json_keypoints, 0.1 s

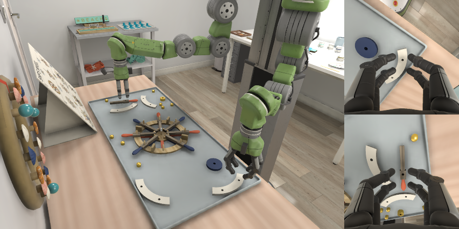R 540 -330 60, -1 1 -100, -27 -96 -1, 27, tips 18 -21 147, 18 22 147, -18 22 147, -18 -21 147. L 386 344 57, 0 0 -100, -50 86 0, 25, tips 19 20 146, 18 -20 146, -18 -21 147, -18 20 147. Base. Camera 881 723 630, -43 -72 -54, -87 50 3
{"right": {"points": [540.3, -331.3, 179.6, 546.0, -307.7, 59.8, 533.2, -352.6, 59.4], "thumb": [18.4, -21.1, 146.9], "index": [18.4, 21.6, 146.5], "middle": [-18.4, 21.6, 146.9], "ring": [-18.4, -21.4, 146.9]}, "left": {"points": [386.0, 344.0, 176.6, 374.7, 363.5, 56.6, 397.1, 324.9, 56.6], "thumb": [18.6, 20.4, 146.5], "index": [18.4, -20.3, 146.4], "middle": [-18.4, -20.7, 146.7], "ring": [-18.4, 20.3, 146.6]}, "base": [0.0, 0.0, 0.000]}

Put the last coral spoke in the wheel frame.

{"right": {"points": [540.9, -334.5, 174.8, 546.7, -311.9, 54.8, 535.2, -357.2, 54.8], "thumb": [18.4, -21.2, 146.9], "index": [18.4, 21.0, 146.4], "middle": [-18.4, 21.7, 146.9], "ring": [-18.4, -21.5, 146.8]}, "left": {"points": [385.9, 344.4, 176.5, 374.6, 363.7, 56.5, 396.9, 325.3, 56.5], "thumb": [18.6, 20.0, 146.4], "index": [18.4, -20.4, 146.3], "middle": [-18.4, -21.0, 146.6], "ring": [-18.4, 20.6, 146.5]}, "base": [-0.1, 0.0, 0.000]}
